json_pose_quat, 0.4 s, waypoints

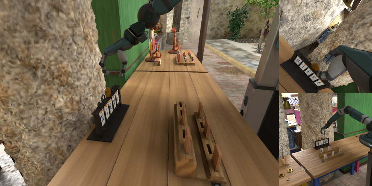R 331 -701 222, 4 -11 -99, 34 -93 12, 40, tips 15 19 124, 21 74 125, 4 74 125. Base. Camera 786 -389 387, -82 -37 -43, -39 92 -4
{"arm": {"position": [0.331, -0.701, 0.222], "rotation": [0.060, 0.983, 0.173, 0.011], "gripper": 0.040, "thumb": [0.015, 0.019, 0.124], "index": [0.021, 0.074, 0.125], "middle": [0.004, 0.074, 0.125]}, "base": [0.000, 0.000, 0.000]}

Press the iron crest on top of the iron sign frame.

{"arm": {"position": [0.308, -0.641, 0.224], "rotation": [0.056, 0.983, 0.173, 0.010], "middle": [0.004, 0.075, 0.125]}}
